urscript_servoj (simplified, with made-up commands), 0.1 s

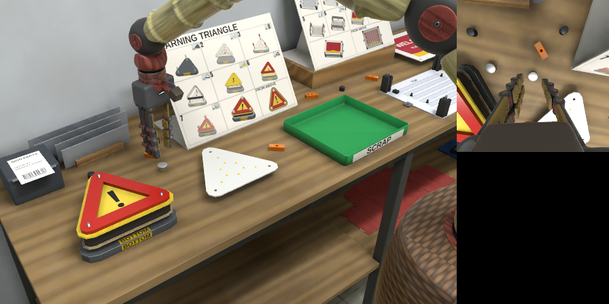R joints -18 48 20 56 0 56 5, 757 236 79, 0 0 -100, 22 -98 0, 38. Torso joints 228. Base. Camera -140 688 709, 67 -50 -55, -60 -80 -1
servoj([-0.3121, 0.8380, 0.3450, 0.9694, 0.0019, 0.9851, 0.0914])
rq_move(182)
set_torso([0.228])
set_base([0.000, 0.000, 0.0000])

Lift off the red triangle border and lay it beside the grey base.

servoj([-0.3293, 0.7852, 0.3324, 0.9917, 0.0007, 1.0296, 0.0816])
rq_move(170)
